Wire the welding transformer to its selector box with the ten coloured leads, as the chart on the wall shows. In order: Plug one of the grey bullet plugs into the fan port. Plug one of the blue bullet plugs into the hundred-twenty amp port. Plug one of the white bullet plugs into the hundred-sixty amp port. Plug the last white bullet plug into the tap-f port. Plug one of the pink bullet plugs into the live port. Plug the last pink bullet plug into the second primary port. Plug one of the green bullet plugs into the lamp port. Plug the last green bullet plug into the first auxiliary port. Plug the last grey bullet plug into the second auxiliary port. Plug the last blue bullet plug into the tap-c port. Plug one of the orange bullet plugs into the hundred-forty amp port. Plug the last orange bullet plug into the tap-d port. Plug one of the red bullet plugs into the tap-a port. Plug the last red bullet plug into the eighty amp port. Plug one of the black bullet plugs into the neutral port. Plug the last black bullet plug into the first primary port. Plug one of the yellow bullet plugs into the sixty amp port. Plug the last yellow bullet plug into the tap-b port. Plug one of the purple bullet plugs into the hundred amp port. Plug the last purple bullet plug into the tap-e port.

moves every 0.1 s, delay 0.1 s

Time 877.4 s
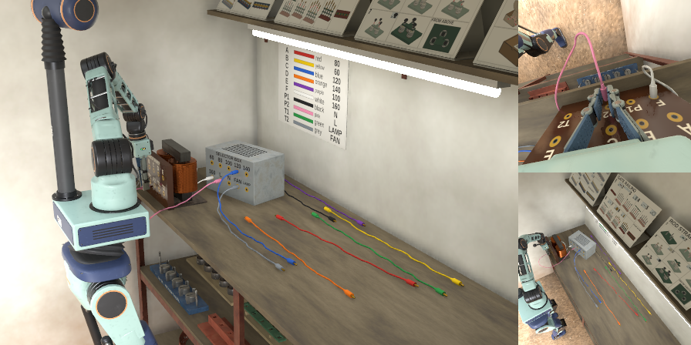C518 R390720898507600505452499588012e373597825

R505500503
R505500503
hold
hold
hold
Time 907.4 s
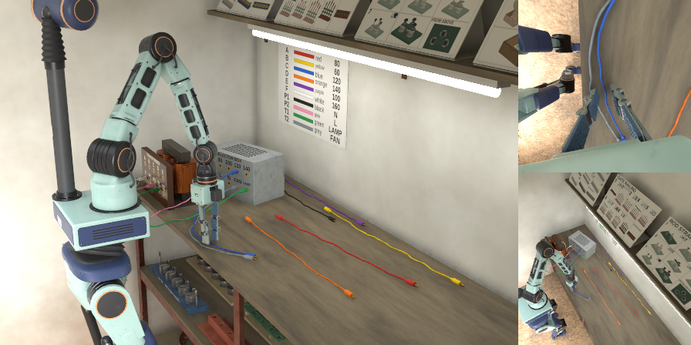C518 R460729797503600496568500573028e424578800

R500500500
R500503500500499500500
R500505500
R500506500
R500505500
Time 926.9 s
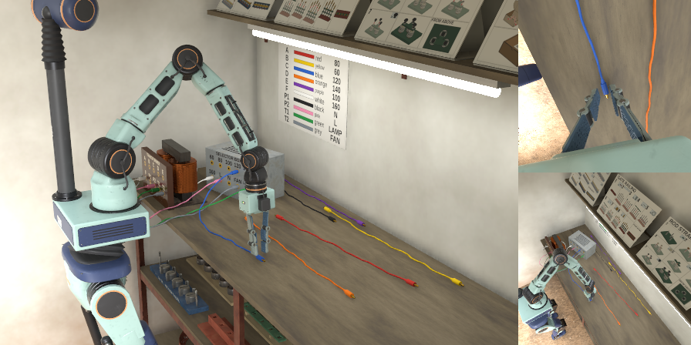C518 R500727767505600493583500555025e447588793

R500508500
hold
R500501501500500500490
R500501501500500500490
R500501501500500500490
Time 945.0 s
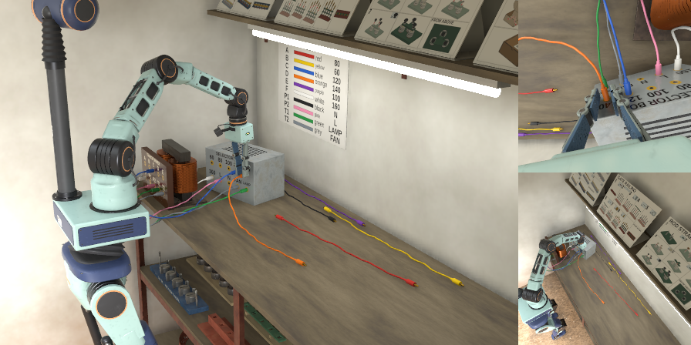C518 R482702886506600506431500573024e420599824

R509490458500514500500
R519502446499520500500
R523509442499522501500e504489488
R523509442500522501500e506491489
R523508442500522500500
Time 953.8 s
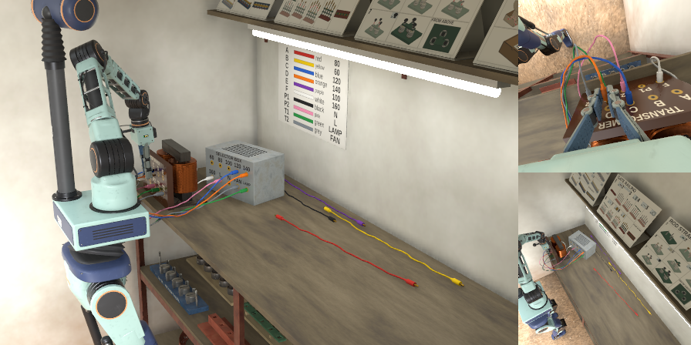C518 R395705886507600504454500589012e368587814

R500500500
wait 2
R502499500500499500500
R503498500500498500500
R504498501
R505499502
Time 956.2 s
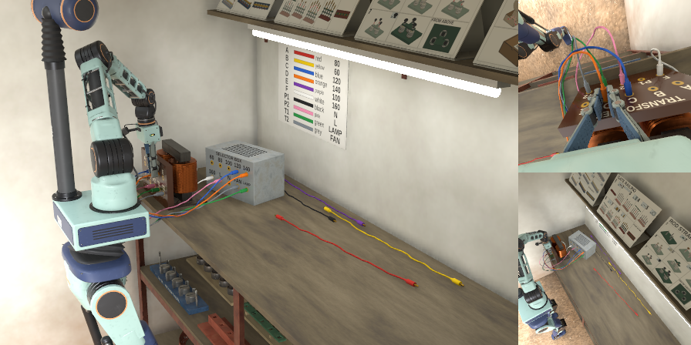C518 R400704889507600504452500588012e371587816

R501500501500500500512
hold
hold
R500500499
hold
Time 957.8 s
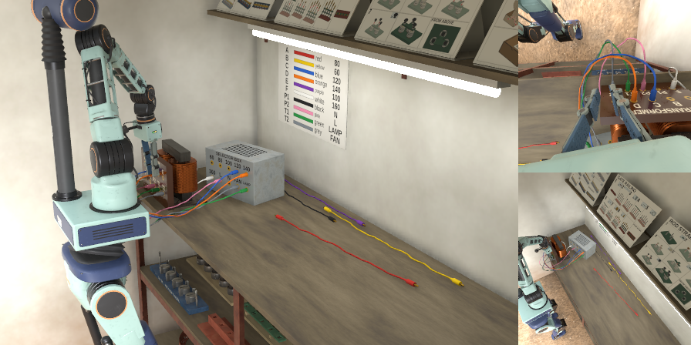C518 R407696862506600507428500569024e381569793

R551508469499476500500e531494493
R558509482499476500500e532502506
R560510493499477500500e532507516
R562511498500477500500e534511520
R563512499500478500500e537514520
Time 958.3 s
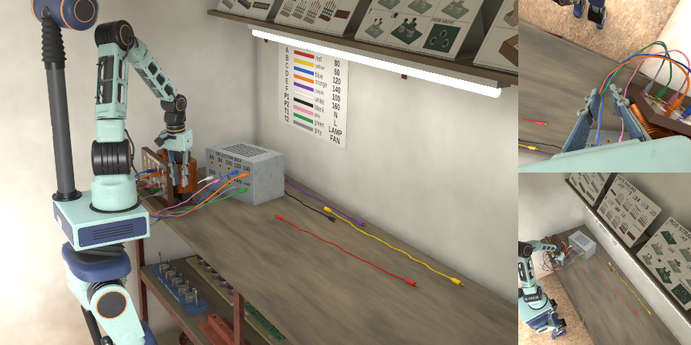C518 R433700851502600508406499535024e395568794

R563511500500478499500e540516517
R562511500500478499500e542517514
R563511500500478499500e544520512
R563511500501478499500e544522510
R562511500501478499500
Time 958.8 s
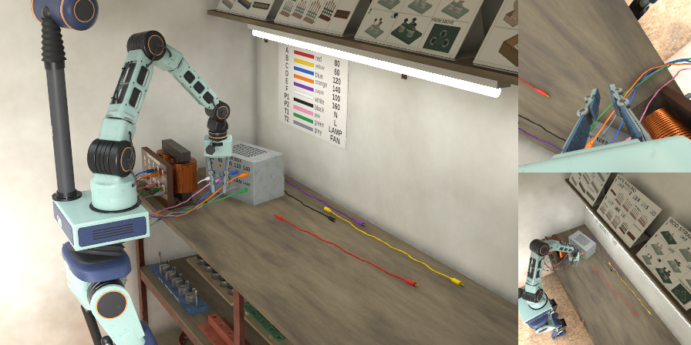C518 R470707852498600508400499490024e423580805

R561512500501479499500
R560513500500479500500
R559513500500479500500
R551513501501482499500
R541512501501486499500
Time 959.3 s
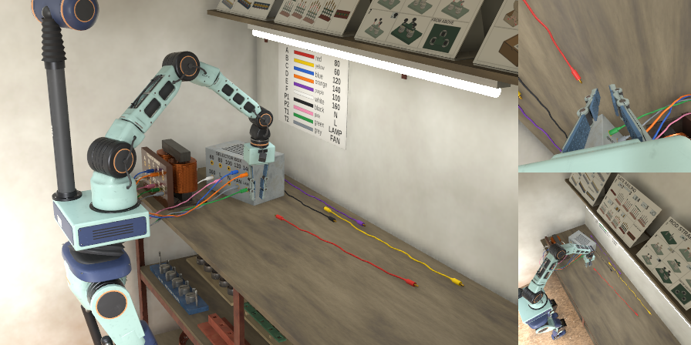C518 R500713852495600507410498456024e443595807

R525510502501491499500
R513509502501495499500
R505505501
R502502500
R501501501500500499500
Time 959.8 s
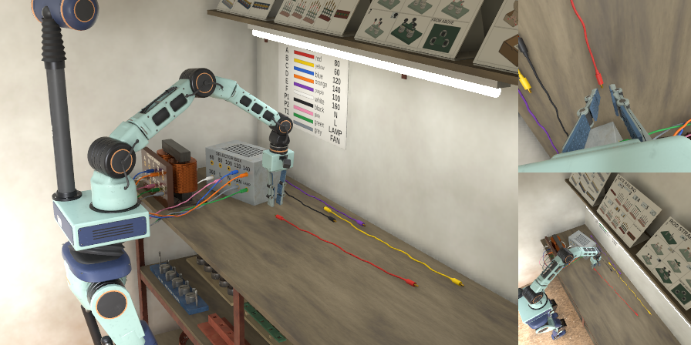C518 R513719853494600507418499442024e452605807

hold
hold
hold
hold
R502503498
R504507496
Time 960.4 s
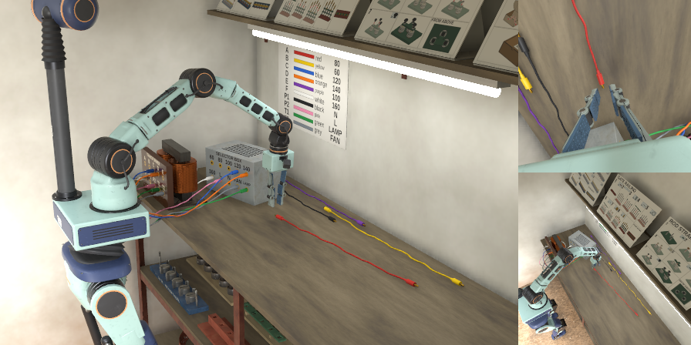C518 R513719853495600507419500442024e452605807

R508513494500499500500e505509501
R510518493e508514501
R507522495e508514501
R504521498e507513501
R501516500e504509502
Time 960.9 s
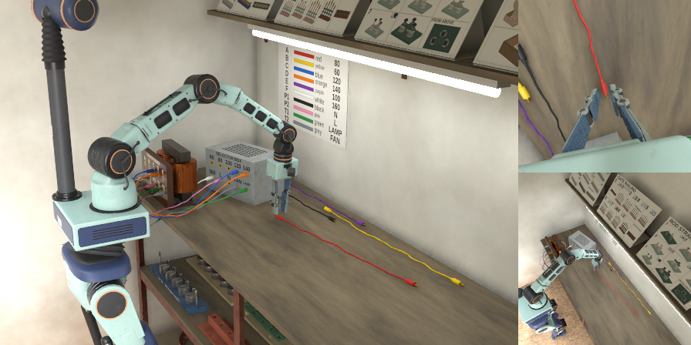C518 R517728850495600507419500441024e456612807

R500511500e502506502
Re500502501
R500502500
hold
R500502500500500500490
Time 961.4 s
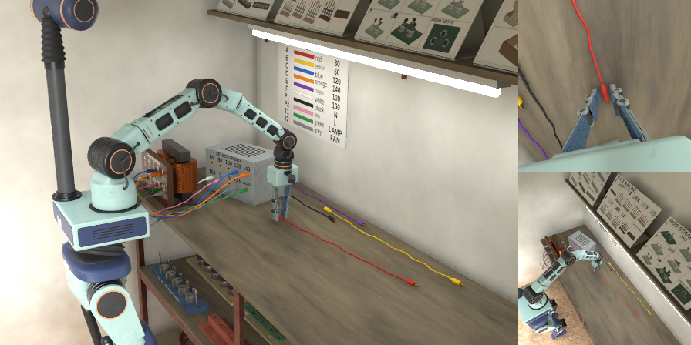C518 R517731850495600507419500441024e457614808

R500502500500500500490
R500502500500500500478
hold
hold
hold
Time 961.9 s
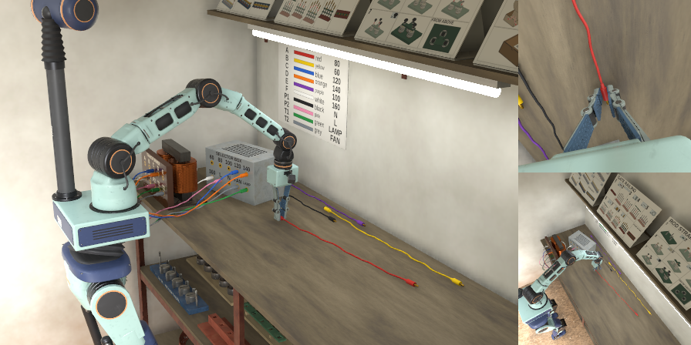C518 R517731850495600507419500441013e457614808

hold
hold
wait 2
R500494500500501501500
R499486499500503501500
R495471499500507500500
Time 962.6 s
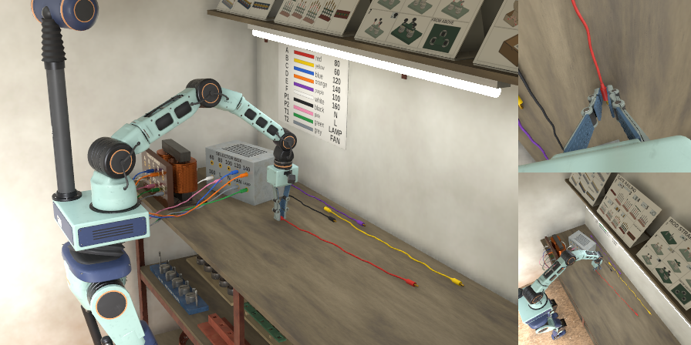C518 R517730850495600507418500442012e456612807

R485462498500510500500
R466464500500513500500
R449473501500516500500
R438481501499517500500e454459502
R436486501499516501500e454466501
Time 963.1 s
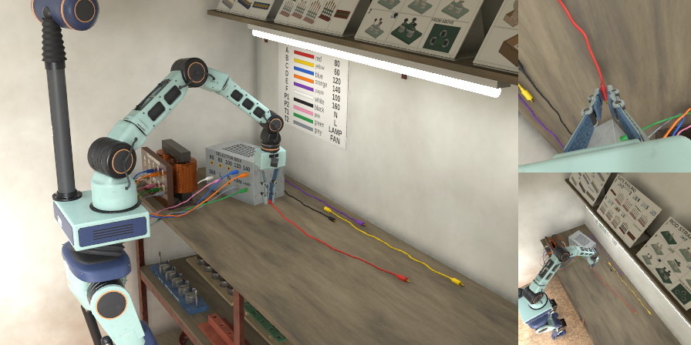C518 R503714850497600509408501460012e444594805

R436488502499516501500e455470498
R435488502499516501500e456473495
R435488502499515501500e457475492
R436488501500515501500e457478489
R436488501500516501500
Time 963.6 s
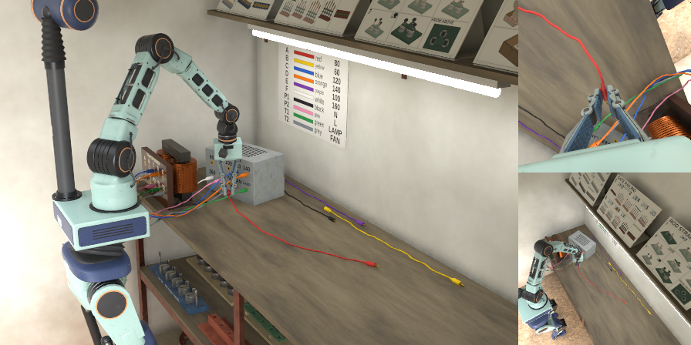C518 R465706850500600509400501492012e414575801

R435488502499516501500
R435488502499516501500
R436488502499516501500
R436488506500517501500
R437489512500517501500
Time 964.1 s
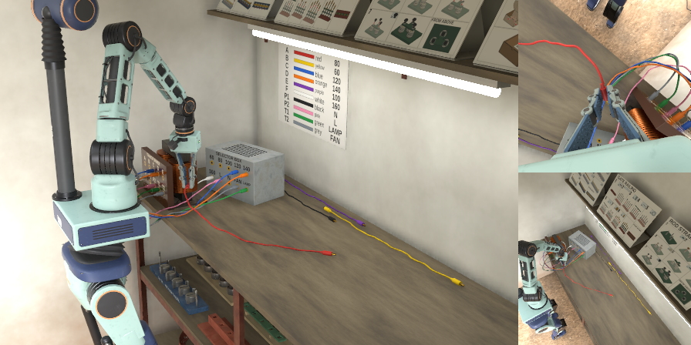C518 R429700850502600509402500522012e394567791

R442491522499518501500
R446493533499519501500e468507511
R453496545500519501500
R461498552501518500500
R468499556501518500500
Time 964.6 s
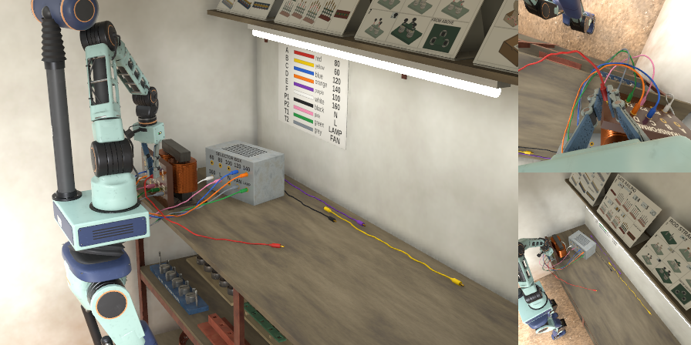C518 R400696867505600507416500554012e377572798

R471499558501517500500
R472500559501517501500
R472501560501517501500e481539537
R475504558501516500500
R476507556501515500500
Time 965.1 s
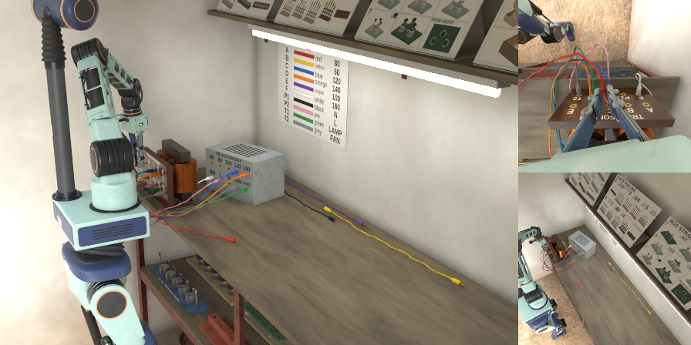C518 R385696895506600504435501576012e368587814

R482511549502513500500
R488515539502510501500
R495515525502506501500
R501513512
R503506504
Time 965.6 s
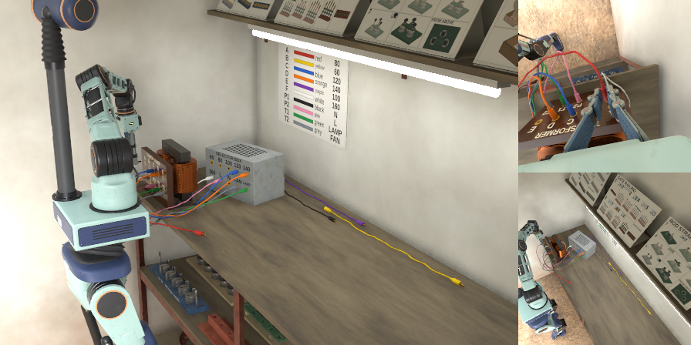C518 R376702918507600503452501588012e366610830

R502502501
R501501501
hold
R500500500500501500500
hold
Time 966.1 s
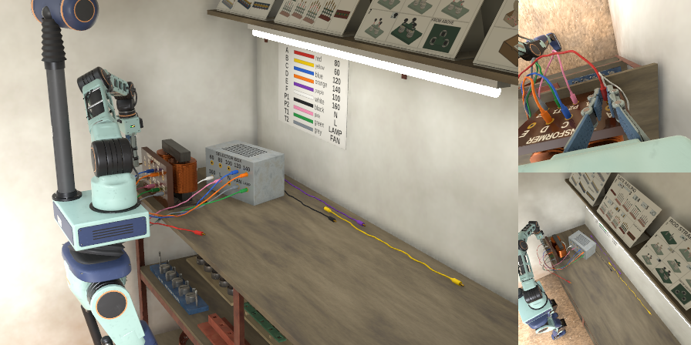C518 R377704919507600504452500588012e367611831

hold
hold
R503500501
R505500502499500500500
R506500503
R506500503
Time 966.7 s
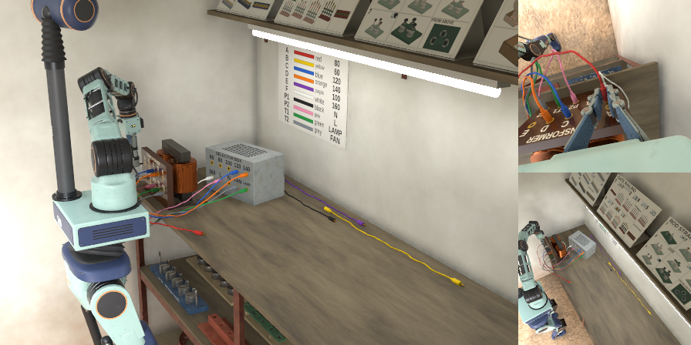C518 R378704919507600504453500588012e368612832

R506499503
R505500502
R503500502
hold
hold
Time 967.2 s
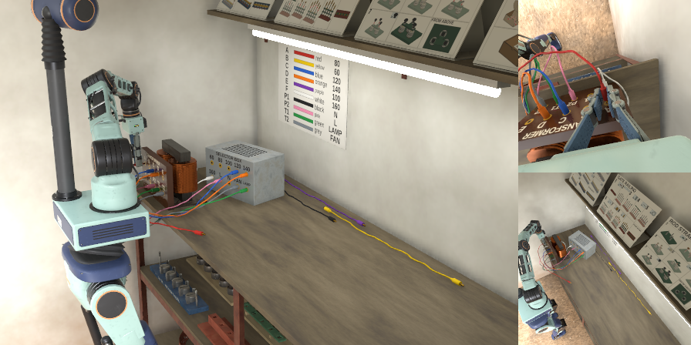C518 R380704921506600503453501588012e370613833

R505500502
R510500504
R513500506
R514500507
R513500506
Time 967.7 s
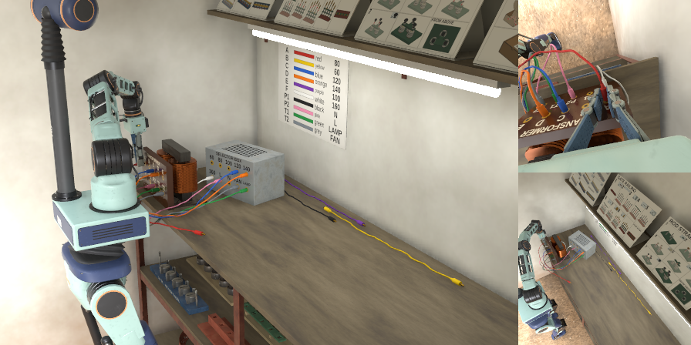C518 R382704921506600502453501588012e372615835

R508500504
R504500502
R500500500
R500500499
hold
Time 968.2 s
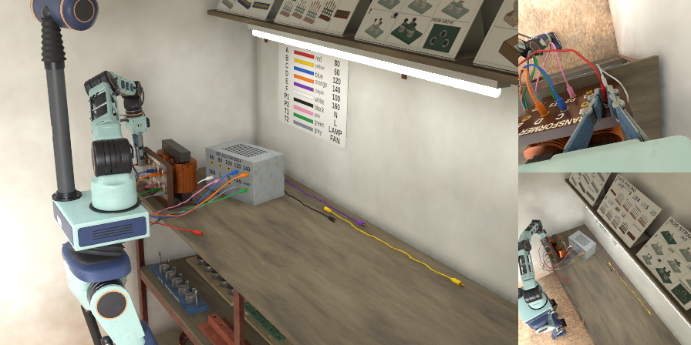C518 R382705922506600503453500588012e372615834

hold
R501500500500501500512
hold
R500500499
hold
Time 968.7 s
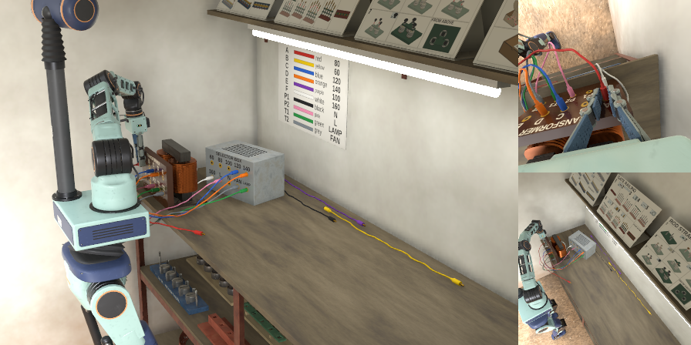C518 R383705922506600503454500589025e372614834

hold
hold
hold
R497494499
R495487496
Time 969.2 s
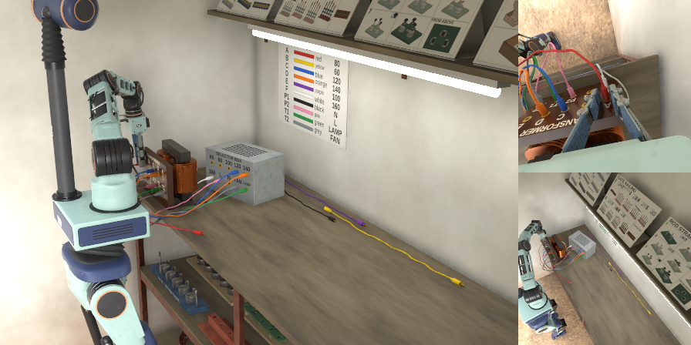C518 R382704921506600503454500589024e371613834

R495481484500502500500
R499479471500505500500e485466477
R510484455500510500500
R520494444500513500500
R525500439500514500500
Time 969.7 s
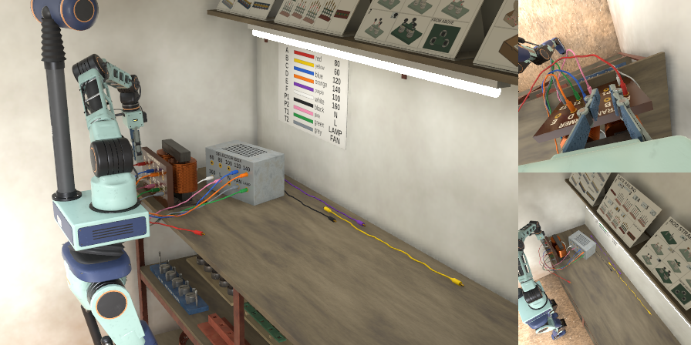C518 R385696903507600503466499594024e366594820

R525501438499514500500
R524500437498514499500e500469467
R525500438498514499500e501473468
R526501439499515500500e506476469
R528503439499515500500
